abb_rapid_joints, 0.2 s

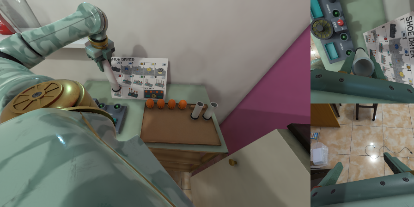R joints -20 0 54 30 120 21 116, -203 -454 516, -41 -42 -81, -84 51 16, 110. L joints 98 113 -78 119 126 -132 158, 240 602 1108, -1 31 -95, 95 29 9, 40. Torso joints 358. Base. Head 50 49. Camera 109 60 1392, 43 50 -75, 76 -65 0
T_ROB_R: MoveAbsJ [-20.4,0.4,53.7,30.4,119.6,21.0,116.3], vmax, fine, tool0;
T_ROB_R: g_MoveTo 110.0;
T_ROB_L: MoveAbsJ [98.4,113.4,-78.2,119.2,125.7,-131.7,158.1], vmax, fine, tool0;
T_ROB_L: g_MoveTo 39.6;
Set_torso [358.2];
Set_base [0.0,0.0,0.0];
Set_head [49.7,48.7];

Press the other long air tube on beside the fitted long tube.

T_ROB_R: MoveAbsJ [-20.2,0.6,53.7,30.0,119.0,20.9,117.0], vmax, fine, tool0;
T_ROB_L: MoveAbsJ [97.2,121.1,-77.0,118.3,124.6,-130.4,156.2], vmax, fine, tool0;
T_ROB_L: g_MoveTo 29.4;
